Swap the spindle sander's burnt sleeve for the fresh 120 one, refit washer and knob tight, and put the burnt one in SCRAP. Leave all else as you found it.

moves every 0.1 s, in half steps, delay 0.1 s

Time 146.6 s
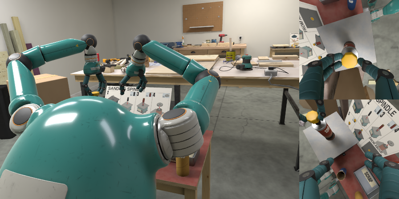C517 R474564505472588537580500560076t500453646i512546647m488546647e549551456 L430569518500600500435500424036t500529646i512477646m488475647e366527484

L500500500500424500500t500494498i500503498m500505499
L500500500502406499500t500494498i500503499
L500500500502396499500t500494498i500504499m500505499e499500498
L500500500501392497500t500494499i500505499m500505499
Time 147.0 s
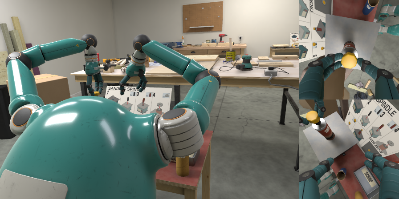C517 R474564505472588537580500560076t500453646i512546647m488546647e549551456 L430569518500600500472500404034t500527645i512477646m488475646e366526483

L500500500499392498500t500493498i500506498m500507498
L499500498500390500500
L499500498502390499500
L499500498501392497500t500492498i500507498
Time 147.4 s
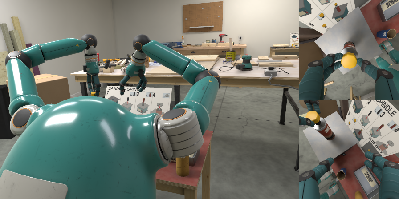C517 R474564505472588537580500560076t500453646i512546647m488546647e549551456 L430569518500600500551500414033t500527645i512477646m488476646e367525482

L499500498499390498500t500491498i500508498m500508498e501496497
L501500497500392500500t500490497i500509498m500509498
L501500497502390499500
L501500497501392497500
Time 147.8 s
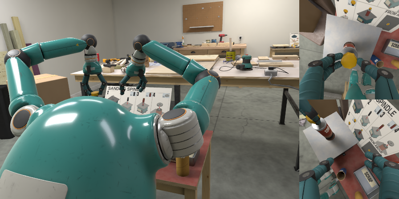C517 R474564505472588537580500560076t500453646i512546647m488546647e549551456 L429569519500600500599500489032t500526645i512478646m488476646e367523481

L501500497499392498500e502494496
L503500498500392500500
L503500498502392499500
L503500498501390497500e501492494
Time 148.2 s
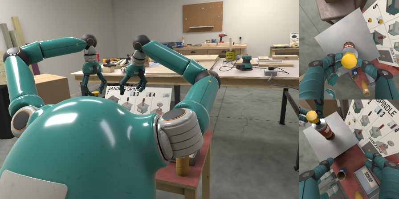C517 R474565505472588537580500560076t500453646i512546647m488546647e549551456 L429569519499600500576501565032t500526645i512478646m488476646e367521480

L503500498501390497500
L504500499502392499500
L504498499502392499500e503490493
L503498501502390499500
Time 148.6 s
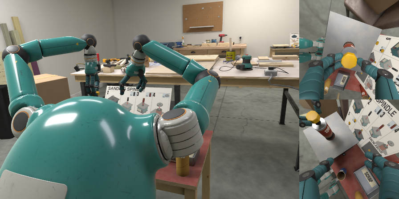C517 R474564505472588537580500560076t500453646i512546647m488546647e549551456 L429569518500600500514500599032t500527645i512478646m488476646e368519478

L503500501501390497500
L503500501503390498500
L501500502502392499500e506488491
L502500503502392499500
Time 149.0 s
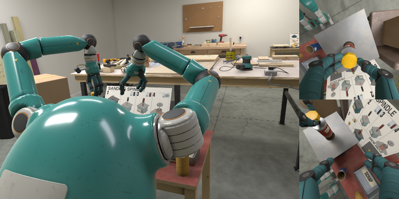C517 R474564505472588537580500560076t500453646i512546647m488546647e549551456 L429569518500600500429500570032t500527645i512478646m488477646e368516476

L502498503502392499500t500491498i500506498m500507498
L501498502502400499500t500490497i500507498m500508498e507486488
L499500503502414499500t500492498i500506498m500506498
L499500503502444499500t500497499i500502499m500502499
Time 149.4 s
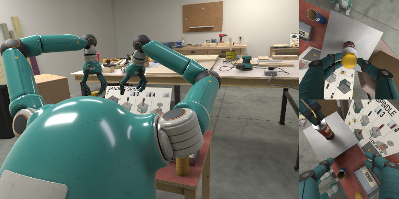C517 R474564505472588537580500560076t500453646i512546647m488546647e549551456 L430569518500600500400500499032t500527645i512478646m488477646e370513474

L499500503500474500500t500501500i500499500m500499500
L499500503500490500500t500502500i500498500m500498500
Lt500503500i500497500m500497500
Lt500504500i500496500m500496500
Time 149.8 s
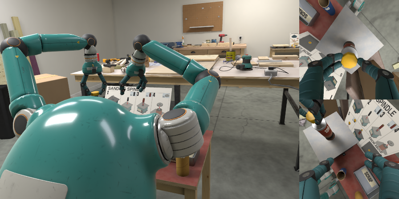C517 R474564505472588537580500560076t500453646i512546647m488546647e549551456 L430569518500600500404500471035t500528645i512476646m488475646e371512472

Li500496500
Lt500501500m500497500
L500500500500506500500i500496500m500498500
L500500500500532500500m500498500
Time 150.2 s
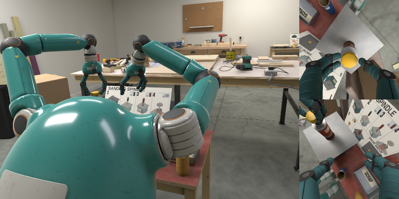C517 R474564505472588537580500560076t500453646i512546647m488546647e549551456 L430569518500600500404500471043t500532645i512472646m488471646e371512472

L500500500500562500500
L500500500499586503500t500501500e492516513
L500500500499598503500
L500500500498604501500
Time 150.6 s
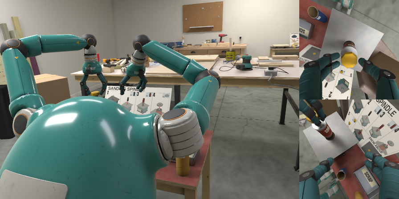C517 R474564505472588537580500560076t500453646i512546647m488546647e549551456 L430569518500600500400500503045t500531645i512470646m488470646e370514474

L500500500498604501500
L500500500500604500500
L500500500501606502500e493516512
L500500500499606503500
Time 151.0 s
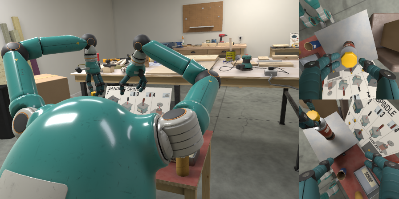C517 R474564505472588537580500560076t500453646i512546647m488546647e549551456 L430569518500600500431500573046t500532645i512469646m488470646e368517476

L500500500498606501500
L502500499498606501500
L502502499500606500500
L500502500500604500500e494514509
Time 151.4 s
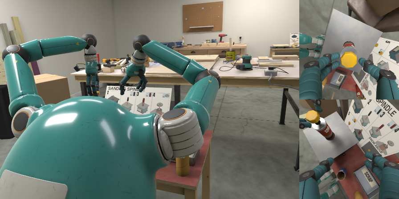C517 R474564505472588537580500560076t500453646i512546647m488546647e549551456 L430569518500600500505500600046t500532645i512469646m488470646e368519478

L500500500501604502500
L500500500499604503500
L500500500499606503500
L500500500498606501500
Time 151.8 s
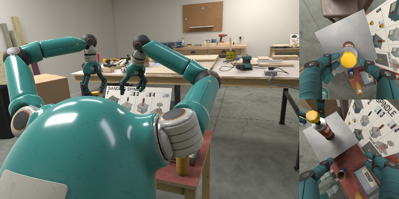C517 R474564505472588537580500560076t500453646i512546647m488546647e549551456 L430569518500600500580500559046t500532645i512469646m488470646e367521480

L500500500500606500500e496514508
L500500500500606500500
L500500500498606501500t500496500i500504500m500503500
L500500500499604503500i500505500m500504500
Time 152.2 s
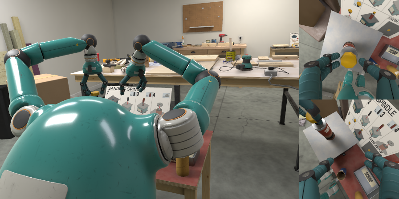C517 R474565505472588537580500560076t500453646i512546647m488546647e549551456 L430569518500600500599500483046t500532645i512469646m488470646e366523481

L500500500501602502500t500496500
L500500500500588500500t500496500i500505500m500504500
L500500500498568501500t500496500i500504500m500504500e497510507
L500500500498542501500t500496500i500504500m500504500
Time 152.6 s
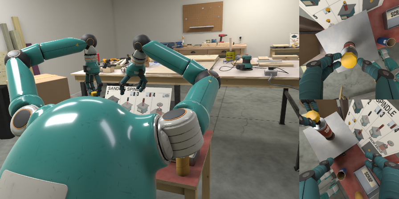C517 R474564505472588537580500560076t500453646i512546647m488546647e549551456 L430569518500600500562500421037t500528645i512474646m488473646e366524482

L500500500500518500500t500499500i500501500m500499500
L500500500500500500500t500495499i500503499m500502500
L500500500500482500500t500491497i500507498m500506498
L500500500500454500500t500488496i500509497m500509497
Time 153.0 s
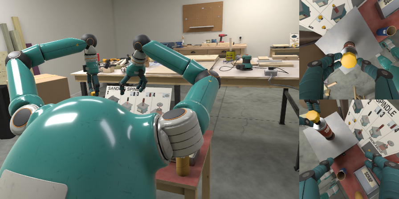C517 R474564505472588537580500560076t500453646i512546647m488546647e549551456 L430569518500600500546500411035t500527646i512475647m488474646e366525482

L500498500502428499500t500492498i500506499m500506499
L500498500501410497500t500492498m500506499
L500498500501402497500i500506499
L500496500500400500500e501496497
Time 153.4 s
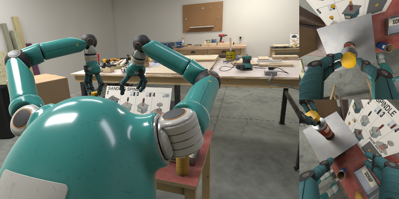C517 R474564505472588537580500560076t500453646i512546647m488546647e549551456 L430569518500600500577500436033t500526645i512476646m488475646e366524481

L499496498500398500500t500491497i500507498m500507498
L499496498502396499500t500490497i500508498
L501496497502398499500t500489497m500508498
L501496497501398497500t500488497i500509498m500509498
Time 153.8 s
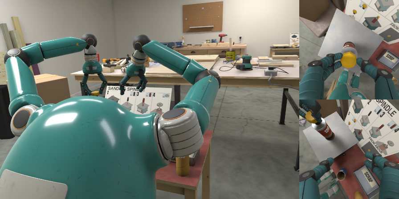C517 R474564505472588537580500560076t500453646i512546647m488546647e549551456 L430568519500600500599500517033t500526645i512477647m488476646e367522481

L502496499501396497500e502494496
L502496499501396497500m500508498
L502496499500396500500
L502496499500398500500
